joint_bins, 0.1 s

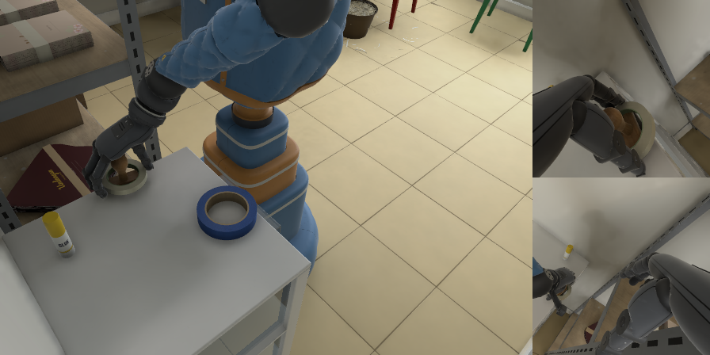R joints 148 4 -96 104 -74 82 -83, 360 68 388, 0 0 -100, 100 0 0, 96, tips 17 -13 122, 29 106 124, 6 107 125, -18 107 121. L joints -67 144 40 120 32 -48 106, 489 178 34, 2 -1 -100, -99 16 -2, 84, tips 17 5 124, 28 -96 126, 6 -97 125, -17 -95 121. Torso joints 393. Camera 686 777 633, -49 -50 -72, -75 66 5

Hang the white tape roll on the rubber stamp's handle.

128 128 128 128 128 128 128 255 128 128 128 128 128 128 128 128 128 128 128 128 128 128 128 128 128 128 128 186 127 132 127 128 126 128 128 128 128 128 128 128 128
